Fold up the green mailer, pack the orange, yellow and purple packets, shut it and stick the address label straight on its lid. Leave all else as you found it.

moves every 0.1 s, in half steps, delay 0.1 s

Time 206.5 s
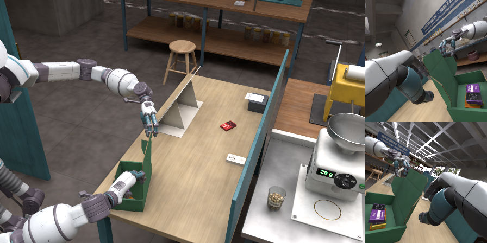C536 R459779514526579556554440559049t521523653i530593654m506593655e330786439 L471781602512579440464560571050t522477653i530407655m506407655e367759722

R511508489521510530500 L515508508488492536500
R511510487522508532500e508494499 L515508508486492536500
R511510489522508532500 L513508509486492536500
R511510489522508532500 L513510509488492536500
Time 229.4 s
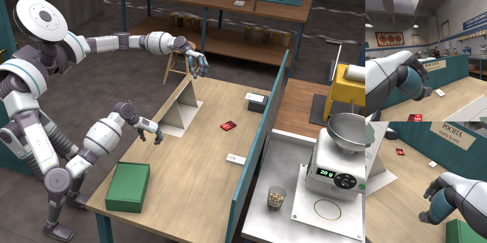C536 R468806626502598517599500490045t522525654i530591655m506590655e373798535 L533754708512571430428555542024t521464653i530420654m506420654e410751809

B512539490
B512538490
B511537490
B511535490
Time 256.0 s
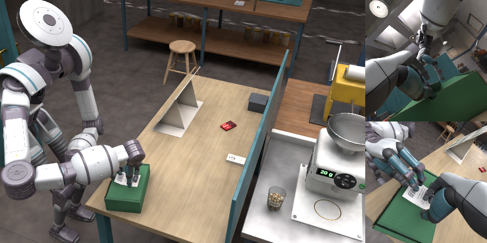C536 R450812553491597477508523597029t522533653i530582654m506582654e359748487 L432810560585547475455588513023t521465653i530422654m506422654e374841691

Rm500507503 L448492504e477502502
R502512495i500506502 L443488506t501501500e471504502
L433478514t501498499e462504506
R496512495i500504501 L431468526t501499499i500497500m500497500e460504513
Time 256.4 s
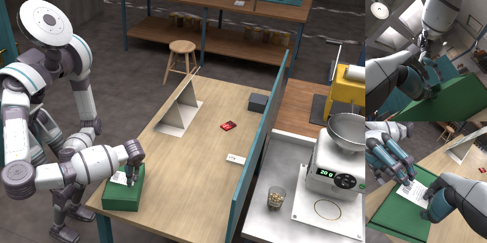C536 R450811553491597478508523597031t522533653i530586655m506583655e359748487 L423809561585546474456589513027t521469654i530422654m506422654e370841691

R486514497 L434456542t500503499i500494500m500494500e460502524
R476514498i500503500 L440450557t500507500i500491500m500491500e462502536
R468514499i500502500 L449446568t500509500i500490500m500490500e469502544
R464514501i500501500 L458450571t500510500i500489500m500489500e474500546
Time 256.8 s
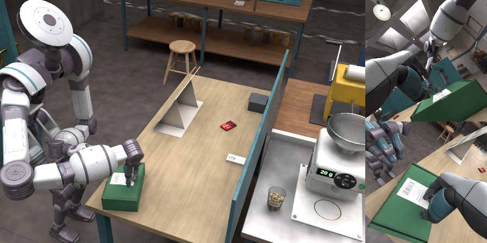C536 R448811553492597478509523597032t522533653i530586655m506584655e357747486 L409800570584547474455588513034t521470653i530416654m506416654e362842696

R463512499 L475462554t500511500i500489500m500489500e484500536
R466512500i501500500m500505501 L487476533t500507500e491498521
R468512499 L497492514t500503500
R468512499i501500500
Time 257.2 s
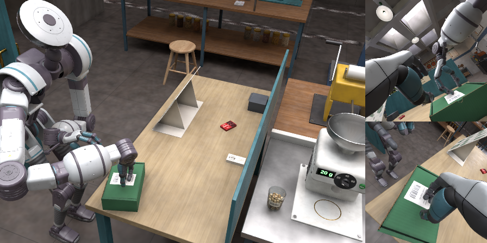C536 R442812554492597477509524597032t522533653i530585655m506584655e352747484 L403792581584547474455588514060t521482653i530403654m506403654e358842703

R470508499i500500501
R476504498m500504502
R486488497
R495472491t500498500i500503500m500506502
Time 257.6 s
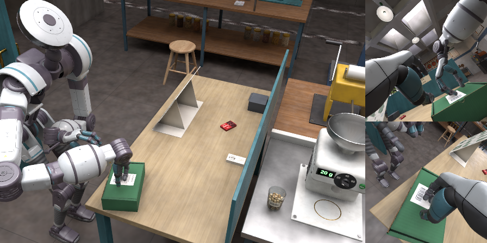C536 R436812554492597477509524597032t522533653i530584655m505585655e347746483 L402792582585547474455588513061t521483653i530402654m506402654e358842704

R501454468t500494500i500505499m500506500
R501448444t500491500i500508499m500506498 L500500500
R502448420t500489500i500509499m500506498e470468488
R502450408t500490500i500509500m500506499e468466489
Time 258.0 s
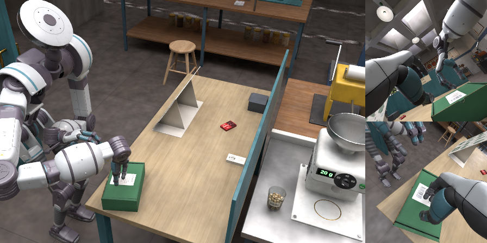C536 R436804548491597477508524597043t521527653i530589655m505592655e344743482 L403792582585547474455588513061t521483653i530402654m506402654e358841703

R503450401e473470491
R504450402e471474492
R501456412
R501462427
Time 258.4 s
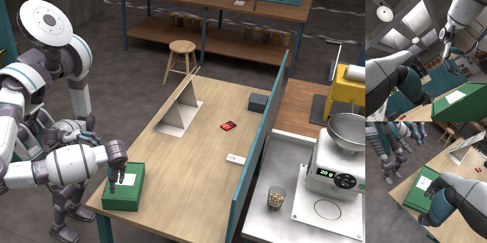C536 R437794528491597477508523597060t521518653i530598655m505598654e338736480 L403792582585547474455588514061t521483653i530402654m506401654e358842703

R500480460
R501494485
hold
hold
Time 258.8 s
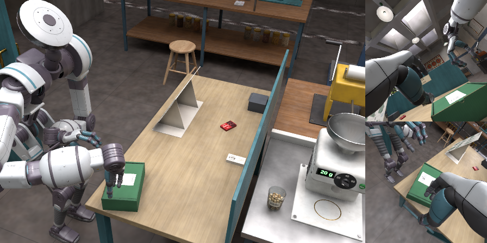C536 R437788518491597477508524597060t521517653i530598655m505598654e336734479 L403792582585547474455588513061t521483653i530402654m506401654e358842703

hold
hold
R493514528500498500500
R486530559
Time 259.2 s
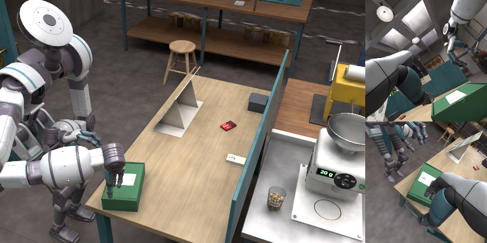C536 R437788518491597477508524597060t521517653i530598655m505598654e336734479 L403792582585547474455588513061t521483653i530402654m506401654e358842703

R478542585500496500500
R476546596500496500500e510512503
R476552601500496500500
R478554596502496499500
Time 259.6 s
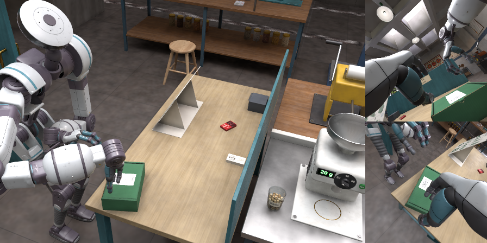C536 R433796534491597476506525597060t521517653i530598655m505598654e337737480 L403792582585547474455588513061t521483653i530402654m506401654e358842703

R483556581
R489554562
R492546537
R497532514
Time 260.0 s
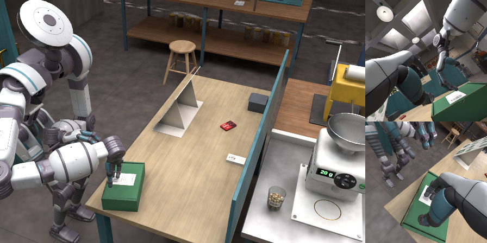C536 R429807551492597476504525597060t521517653i530598655m505598654e341743481 L403792582585547474455588513061t521483653i530402654m506401654e358842703

R499514503
R500500500
R500480496
R503464486
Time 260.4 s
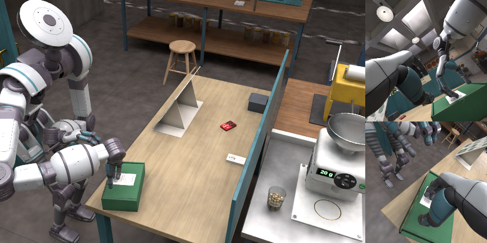C536 R429811553492597476504524597060t521517653i530598655m505598654e341744482 L403792582585547474455588513061t521483653i530402654m506401654e358842703

R508452463
R510450436e485470493
R515450413
R517450402
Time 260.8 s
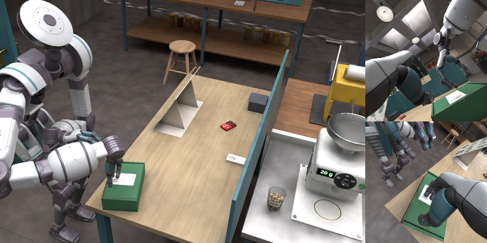C536 R430802546492597477504524597060t521517653i530598655m505598654e339740480 L403792582585547474455588513061t521483653i530402654m506401654e358842703

R517452397
R517452397
R516458406
R512466425e499482498
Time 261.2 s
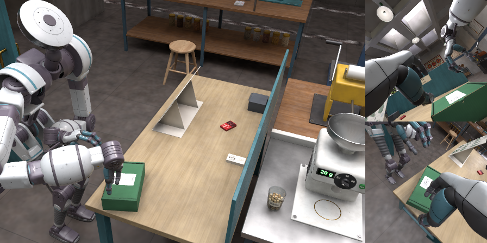C536 R434792525492597477504523597060t521517653i530598655m505598654e335736479 L403792582585547474455588513061t521483653i530402654m506401654e358842703

R507480457
hold
hold
R501500502
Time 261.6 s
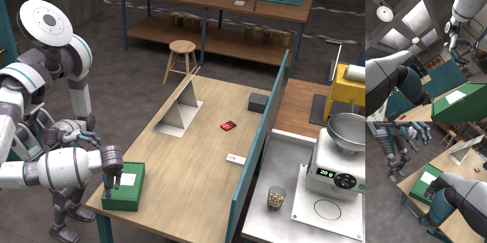C536 R435787515492597477504523597060t521517653i530598655m505598654e335734479 L403792582585547474455588513061t521483653i530402654m506401654e358842703

hold
hold
hold
hold
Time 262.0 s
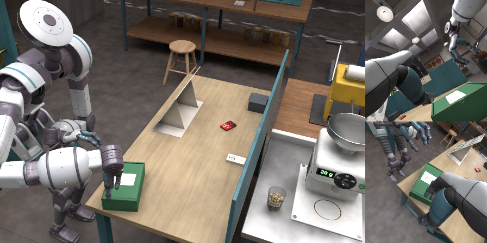C536 R435787515492597477504524597060t521517653i530598655m505598654e335734479 L403792582585547474455588513061t521483653i530402654m506401654e358842703

hold
hold
hold
hold
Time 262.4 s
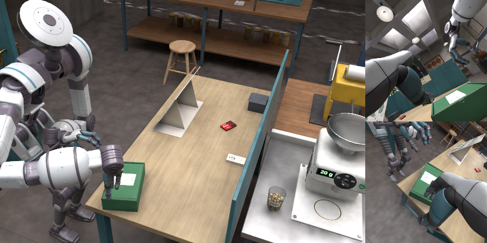C536 R435787515492597476504524597060t521517653i530598655m505598654e335734479 L403792582585547474455588513061t521483653i530402654m506401654e358842703

hold
hold
hold
hold
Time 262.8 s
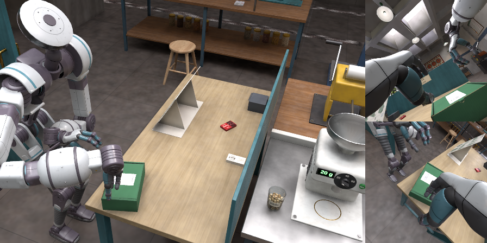C536 R435787515492597476504524597060t521517653i530598655m505598654e335734479 L403792582585547474455588513061t521483653i530402654m506401654e358842703

done
